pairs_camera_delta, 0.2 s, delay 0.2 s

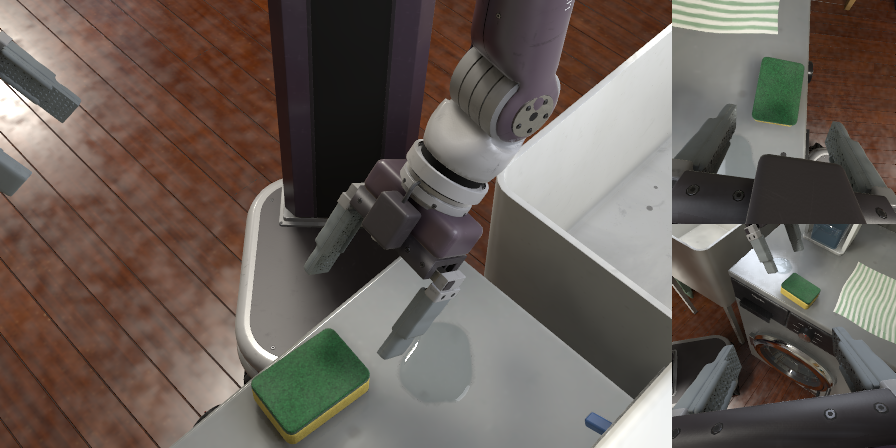R -245 -71 671, 72 59 37, -13 64 -75, 94. L 19 67 717, -48 76 44, -61 -65 45, 94. Camera 724, 0 -57 -82

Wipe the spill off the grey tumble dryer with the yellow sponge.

R: position x=+0 y=+1 z=+0 | L: position x=-29 y=+42 z=+10 rotation rx=+0.2 ry=+0.5 rz=-0.3
